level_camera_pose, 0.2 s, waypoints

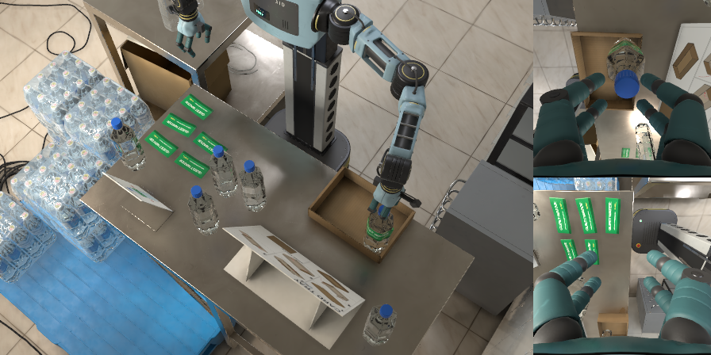R -307 1497 1295, 0 100 0, 60 0 80, 56, tips 19 -36 131, 19 36 131, -19 36 131, -19 -36 131. L 261 1557 727, 0 100 1, -60 1 -80, 40, tips 19 29 131, 19 -27 131, -19 -27 131, -19 27 131. Base. Camera 1840, -4 88 47, 100 5 0
R423874574500600500560500580056t500500500i500500500m500500500r500500500 L565889432500600501440501420040t500500500i500500500m500500500r500500500 B500500500

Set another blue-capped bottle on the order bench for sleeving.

L565882431498600501445500417063t500515500i500484500m500484500r500517500
